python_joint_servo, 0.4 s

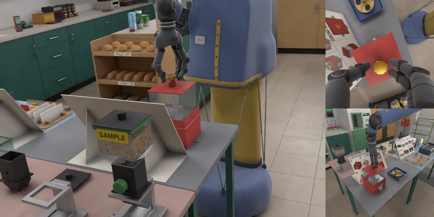R joints 136 2 -120 98 -56 41 23, 685 152 274, 0 0 -100, -96 28 0, 48, tips 0 -36 177, 15 34 178, -15 35 178. Torso joints 520. Base. Camera 1725 965 654, -71 -60 -36, -61 78 -9
arm.servo_j([2.372, 0.037, -2.090, 1.719, -0.977, 0.722, 0.399])
arm.gripper.move(0.048)
arm.move_thumb(0.000, -0.036, 0.177)
arm.move_index(0.015, 0.034, 0.178)
arm.move_middle(-0.015, 0.035, 0.178)
torso.move(0.520)
base.move(0.000, 0.000, 0.000)

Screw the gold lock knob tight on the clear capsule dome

arm.servo_j([2.455, -0.008, -2.204, 1.738, -0.796, 0.769, -0.381])
arm.move_middle(-0.015, 0.034, 0.178)
